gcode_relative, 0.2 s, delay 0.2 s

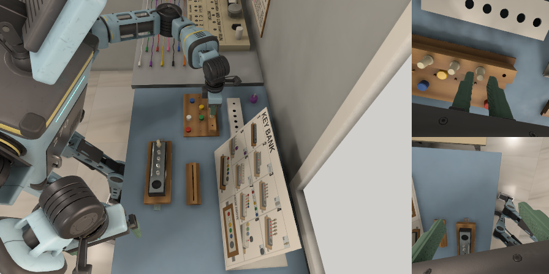R 394 -331 305, 0 -1 -100, -87 -50 0, 110. L 525 254 90, -1 0 -100, 24 -97 0, 22. Base. Camera 609 -436 920, -9 55 -83, 98 19 2

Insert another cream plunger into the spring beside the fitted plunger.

T2 G91 G1 X0.1 Y-0.1 Z-5.4
